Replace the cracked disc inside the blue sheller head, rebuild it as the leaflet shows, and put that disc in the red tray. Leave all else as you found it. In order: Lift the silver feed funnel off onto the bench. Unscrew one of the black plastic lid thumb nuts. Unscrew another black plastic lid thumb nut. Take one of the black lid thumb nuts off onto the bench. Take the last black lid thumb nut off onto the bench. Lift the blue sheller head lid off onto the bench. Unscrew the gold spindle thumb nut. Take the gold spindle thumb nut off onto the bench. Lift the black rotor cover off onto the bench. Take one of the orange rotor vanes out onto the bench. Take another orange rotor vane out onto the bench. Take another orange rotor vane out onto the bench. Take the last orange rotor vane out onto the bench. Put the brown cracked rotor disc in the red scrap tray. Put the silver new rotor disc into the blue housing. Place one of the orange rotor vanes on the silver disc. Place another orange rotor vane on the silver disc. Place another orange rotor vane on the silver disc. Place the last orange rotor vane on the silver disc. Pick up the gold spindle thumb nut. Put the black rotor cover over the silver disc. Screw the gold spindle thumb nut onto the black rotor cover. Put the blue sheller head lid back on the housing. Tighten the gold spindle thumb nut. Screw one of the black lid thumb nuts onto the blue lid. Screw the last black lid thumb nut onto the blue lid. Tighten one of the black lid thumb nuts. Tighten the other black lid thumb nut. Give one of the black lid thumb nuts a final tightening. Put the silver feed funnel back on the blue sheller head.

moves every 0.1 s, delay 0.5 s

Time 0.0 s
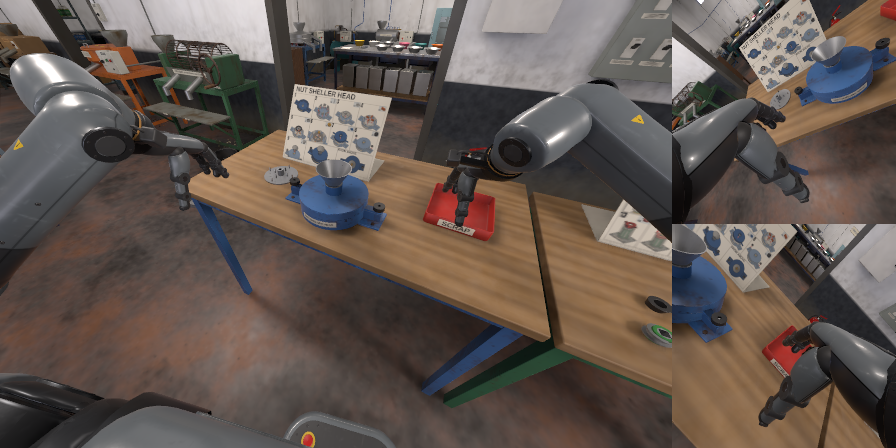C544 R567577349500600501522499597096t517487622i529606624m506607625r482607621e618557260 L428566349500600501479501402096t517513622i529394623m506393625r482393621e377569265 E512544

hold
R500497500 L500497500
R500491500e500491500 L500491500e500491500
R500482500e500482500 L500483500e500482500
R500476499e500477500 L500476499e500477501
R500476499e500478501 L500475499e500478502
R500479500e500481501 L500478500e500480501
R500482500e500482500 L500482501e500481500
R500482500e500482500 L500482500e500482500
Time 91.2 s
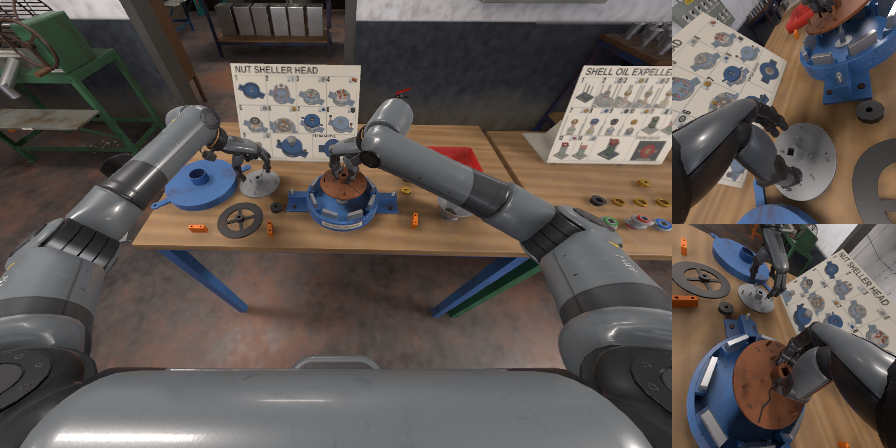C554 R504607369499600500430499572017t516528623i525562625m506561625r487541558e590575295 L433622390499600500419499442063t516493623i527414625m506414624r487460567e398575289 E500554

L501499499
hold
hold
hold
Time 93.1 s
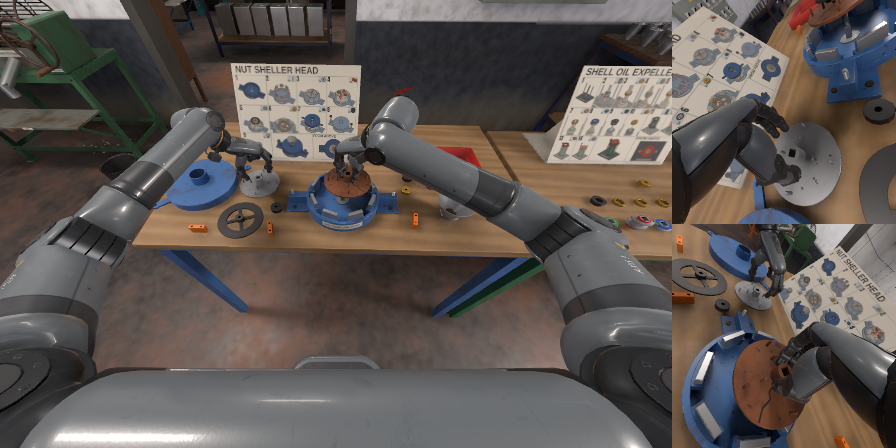C554 R509607371499600500432499573017t516528623i525562625m506561625r487542557e593575294 L433625391499600501423500437052t516487623i527419625m506418624r487460567e399576290 E500554

R549499518500506499500e509494494 Lt501504500i500501499m500502500
R550500519500506500500e507494495 Lt502490497i499507497m500504497r500500499
R550500519500506500500e505494497 L499499499500499500500t502479494i499512496m500509496r500500497
R549502517500506500500t504526491i499485495r500501499e503495499 Lt503471490i499516495m500513494
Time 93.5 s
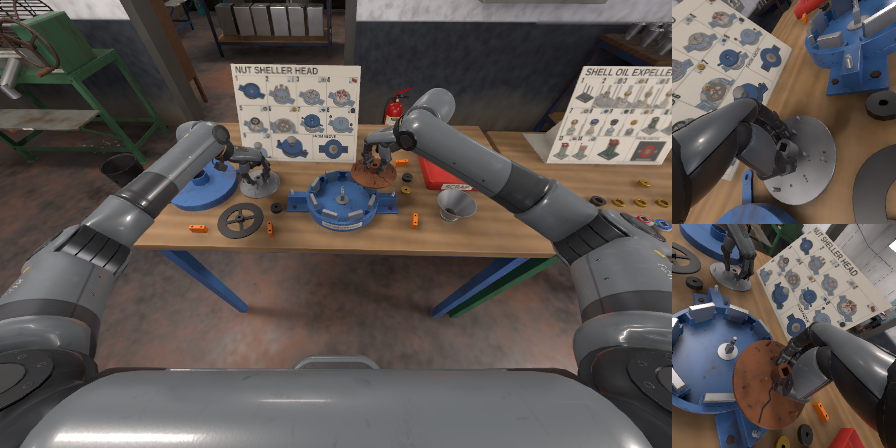C554 R530605379499600500438499578017t516528623i525562625m506561625r487542557e600571290 L432631391499600501425500433024t516475623i525434625m506434625r487460567e399579289 E500554

R548502517501506499500e501496501 L499494499r500500497
R549503518501506499500e498497504 L499488499i499517494m500513494r500500497
R549505518500506500500e495496507 L500479499r500500497
R548506517500506500500e491497510 L501472499r500500497
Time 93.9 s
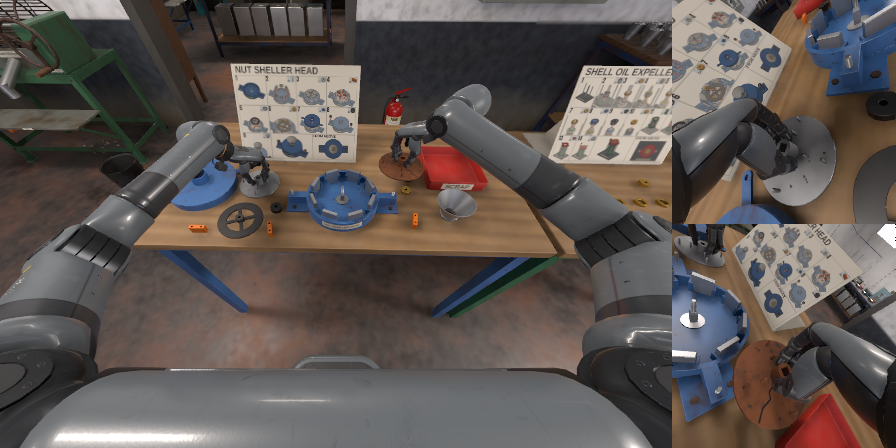C554 R552606388499600500445499584017t516528623i525562625m506561625r487542557e604569287 L432631391499600501425500433020t517475624i525438625m506439625r487460567e399579289 E500554

R548506516501506499500e489495514 L501472499
R546508515501505499500e485494516 L500477499r500499497
R535506513501504500500e483494517 L499487499
R523504509501503500500e485494514
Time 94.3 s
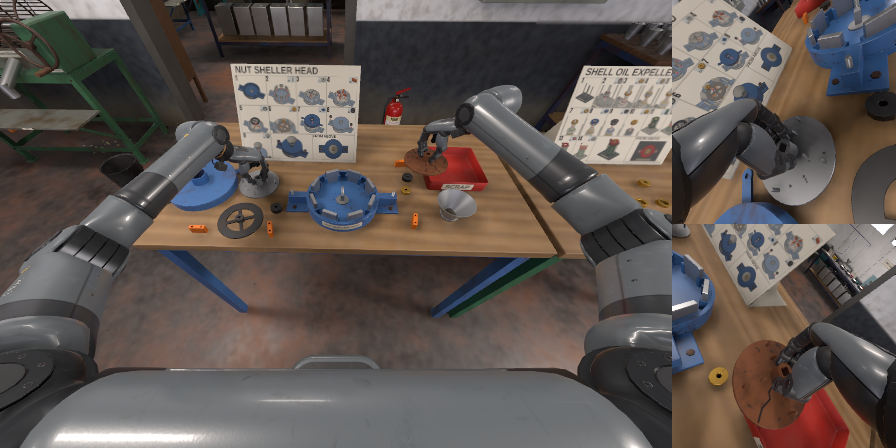C554 R574609396499600500453499588017t517528623i525562625m506561625r486543556e605567287 L432630391499600501426500433017t516473623i525438625m506440624r487460563e399578288 E500554

R511499504501502499500 Lr500499498
hold
hold
hold
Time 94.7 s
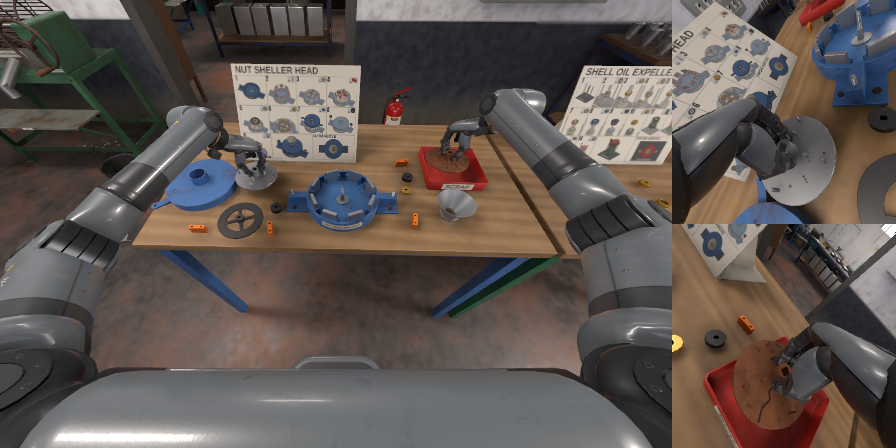C554 R594614404499600500460500592017t517528623i525562625m506561625r486543556e599566293 L432620391499600501426500433017t516473623i525439625m506440624r487459559e397575289 E500554

L500496498
hold
R500496498500500500500
hold
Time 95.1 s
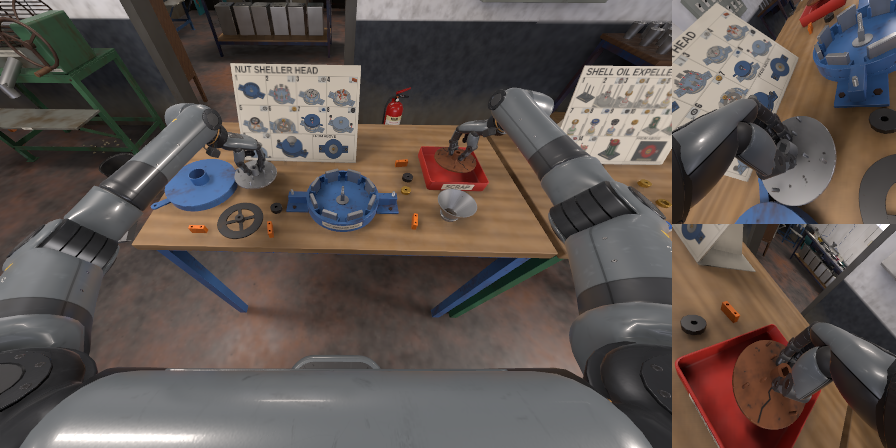C554 R601616406499600501463499593017t517528623i525562625m506561625r486543556e595564296 L432620391499600501426500433017t516473623i525439625m506440624r487458557e397575288 E500554

L500495497
hold
hold
hold
